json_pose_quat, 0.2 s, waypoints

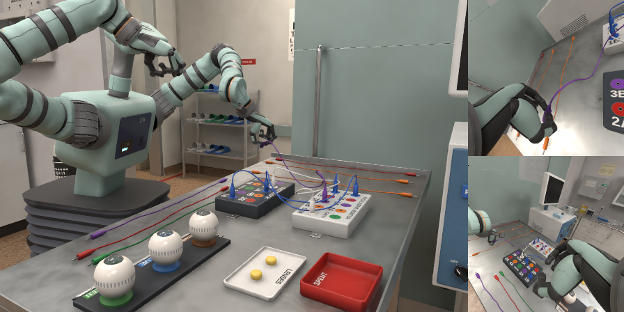R 380 -241 1191, 0 50 -87, 100 -1 0, 10, tips 14 23 90, 15 56 91, 5 36 63. L 537 82 979, -1 1 -100, -80 -59 0, 1, tips 15 -30 90, 16 -49 91, 5 -38 53. Base. Camera 767 -1026 1194, -28 94 -21, 96 28 0
{"right": {"position": [0.380, -0.241, 1.191], "rotation": [0.182, -0.686, -0.680, -0.184], "gripper": 0.010, "thumb": [0.014, 0.023, 0.090], "index": [0.015, 0.056, 0.091], "middle": [0.005, 0.036, 0.063]}, "left": {"position": [0.537, 0.082, 0.979], "rotation": [0.002, -0.893, 0.450, 0.006], "gripper": 0.001, "thumb": [0.015, -0.030, 0.090], "index": [0.016, -0.049, 0.091], "middle": [0.005, -0.038, 0.053]}, "base": [0.000, 0.000, 0.000]}

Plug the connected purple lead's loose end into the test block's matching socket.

{"right": {"rotation": [0.182, -0.686, -0.680, -0.183], "thumb": [0.014, 0.022, 0.090], "index": [0.014, 0.056, 0.092], "middle": [0.005, 0.036, 0.062]}, "left": {"position": [0.549, 0.070, 0.995], "rotation": [-0.030, -0.875, 0.480, -0.054], "gripper": 0.000, "thumb": [0.016, -0.036, 0.086], "index": [0.016, -0.042, 0.087], "middle": [0.005, -0.038, 0.052]}, "base": [0.000, 0.000, 0.001]}
